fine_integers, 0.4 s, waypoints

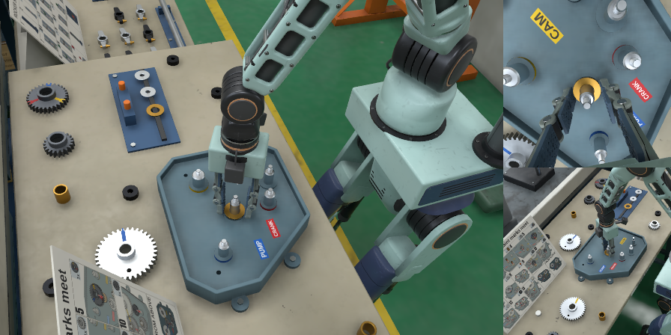R 391 21 54, 0 0 -100, -88 47 0, 40. Base. Camera 605 551 828, -27 -60 -75, -94 34 7
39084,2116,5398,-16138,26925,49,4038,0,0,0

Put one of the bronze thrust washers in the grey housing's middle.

39064,2110,5414,-16129,26921,43,5058,1,0,0
